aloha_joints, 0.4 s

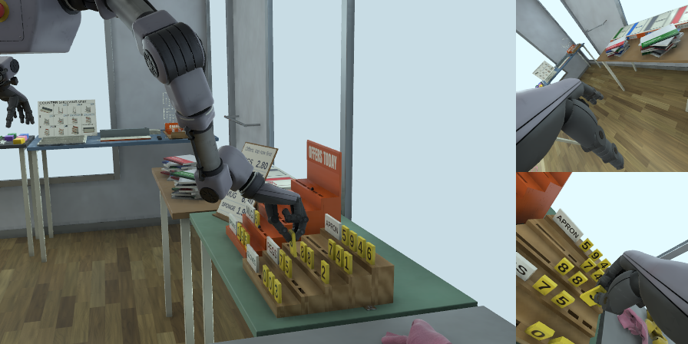R joints -58 44 89 -37 -47 124, 90 -633 151, -7 -28 -96, 50 -84 21, 0, tips 14 38 123, 21 53 125, 5 53 125, -11 40 61, -27 38 56. L joints 24 24 90 24 -77 0, 592 424 345, 0 0 -100, -100 0 0, 96, tips 15 12 123, 26 -105 124, 5 -106 125, -16 -106 122, -40 -102 103. Torso joints 715. Base. Camera -1168 -868 547, 95 24 -19, 24 -97 -2
[0.415, 0.423, 1.567, 0.424, -1.337, -0.001, 1.00, 0.015, 0.012, 0.123, 0.026, -0.105, 0.124, 0.005, -0.106, 0.125, -0.016, -0.106, 0.122, -0.040, -0.102, 0.103, -1.013, 0.764, 1.553, -0.642, -0.825, 2.157, 0.00, 0.014, 0.038, 0.123, 0.021, 0.053, 0.125, 0.005, 0.053, 0.125, -0.011, 0.040, 0.061, -0.027, 0.038, 0.056, 0.715, 0.000, 0.000, 0.000]

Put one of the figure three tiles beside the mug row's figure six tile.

[0.414, 0.423, 1.568, 0.423, -1.337, -0.001, 1.00, 0.015, 0.012, 0.123, 0.026, -0.105, 0.124, 0.005, -0.106, 0.125, -0.016, -0.106, 0.122, -0.040, -0.102, 0.103, -0.790, 0.594, 1.585, -0.739, -0.946, 1.975, 0.00, 0.021, 0.077, 0.101, 0.019, 0.031, 0.114, 0.005, 0.034, 0.113, -0.011, 0.041, 0.056, -0.027, 0.039, 0.053, 0.715, 0.000, 0.000, 0.000]
